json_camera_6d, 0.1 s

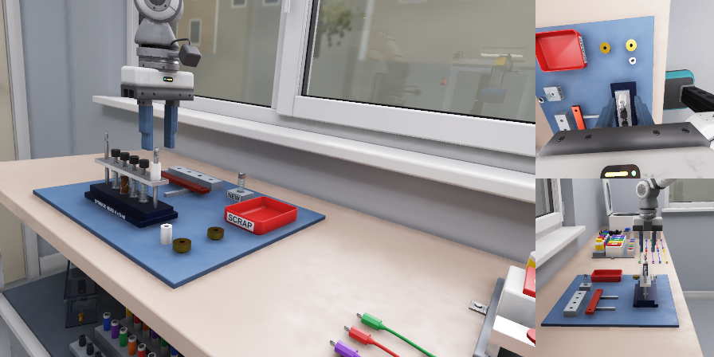R -189 -64 610, -9 96 26, -62 15 -77, 34. Base. Camera 284, 10 -96 -26
{"arm": {"position": [-0.189, -0.064, 0.610], "rotation": [0.780, 0.231, -0.582, -0.620, 0.152, -0.770], "gripper": 0.034}, "base": [0.000, 0.000, 0.000]}

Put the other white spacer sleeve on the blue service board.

{"arm": {"position": [-0.197, -0.076, 0.624], "rotation": [0.780, 0.236, -0.580, -0.619, 0.150, -0.771], "gripper": 0.034}, "base": [0.000, 0.000, 0.000]}
